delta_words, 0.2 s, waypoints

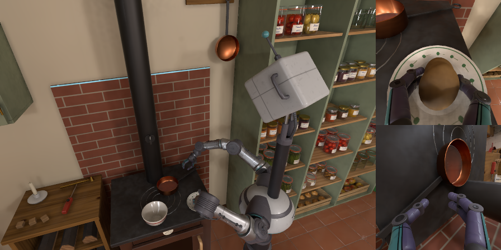R -50 901 1073, -58 77 -25, -76 -63 -18, 28, tips 0 -20 96, 8 19 97, -8 19 97. L 24 964 860, -16 63 76, 98 3 18, 45, tips 0 31 96, 8 -25 97, -8 -26 97. Camera 1838, -2 48 88, 100 4 0

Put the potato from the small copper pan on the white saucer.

R open 1t500500500i500500500m500500500 L right 0 open 1t500501500i500499500m500499500
